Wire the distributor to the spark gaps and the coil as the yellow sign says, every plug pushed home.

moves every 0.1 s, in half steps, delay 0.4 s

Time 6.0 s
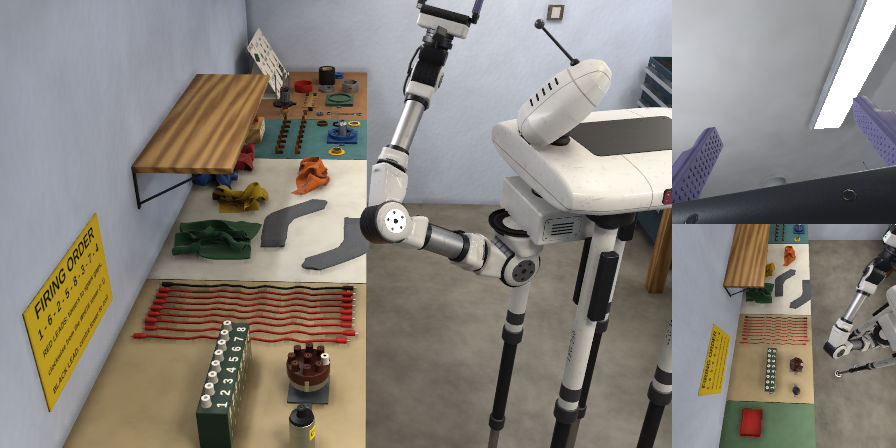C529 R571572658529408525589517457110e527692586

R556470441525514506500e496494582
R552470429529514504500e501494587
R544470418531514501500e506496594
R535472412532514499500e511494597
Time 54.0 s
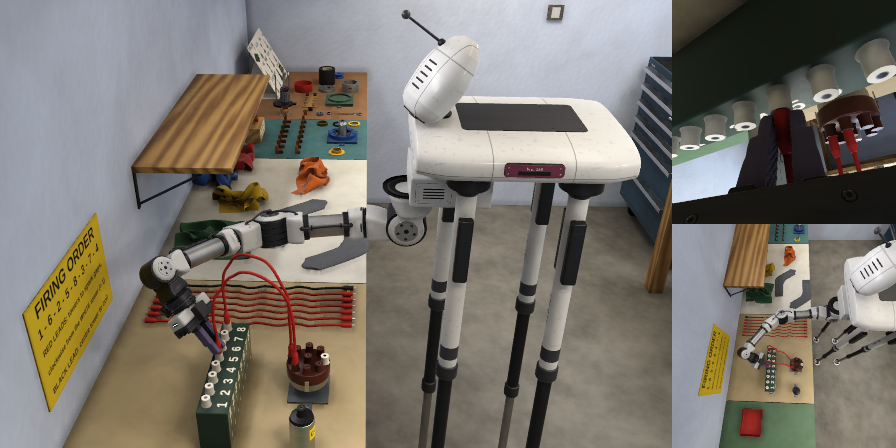C529 R431771574558578476539500592012e456737655

hold
R496498501
R480486507
R461476515501504502500
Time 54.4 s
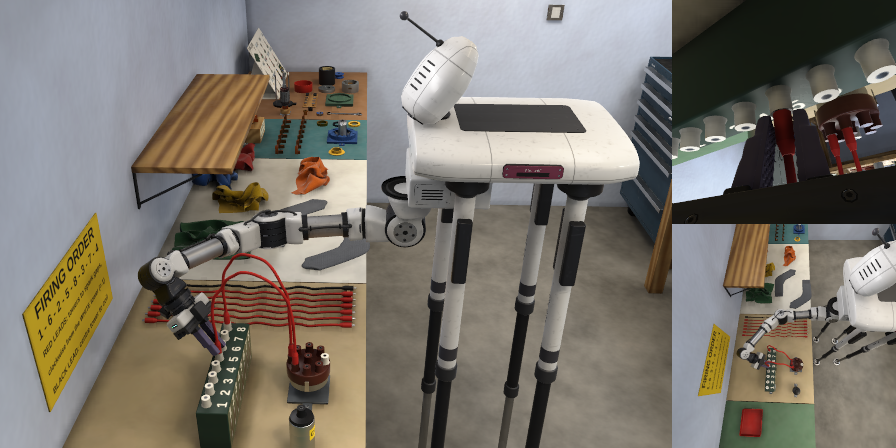C529 R431772574559577476539498592022e455736655

R446468526504516509500
R442470535509530515508
R443476554514546520500e500466574
R451488574517556523516e506466609
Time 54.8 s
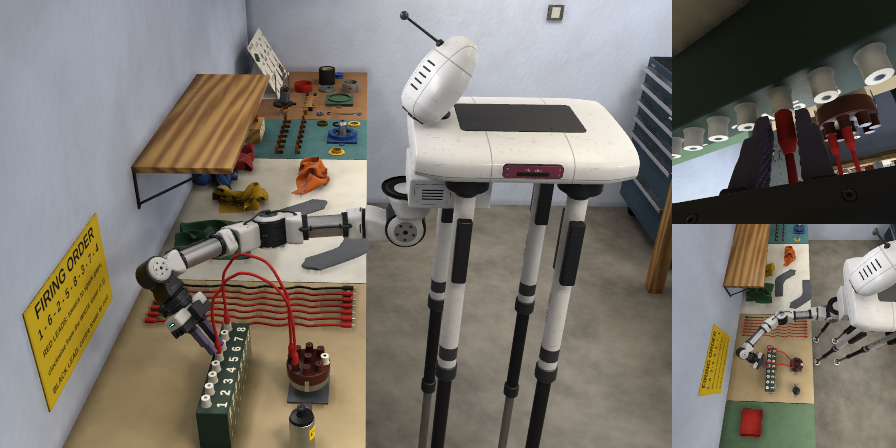C529 R428770574559577476539498592020e456735654

R467498591519558523500
R488510598521558522500
R510516599524558518500e537478627
R526520595527558515500e545466616
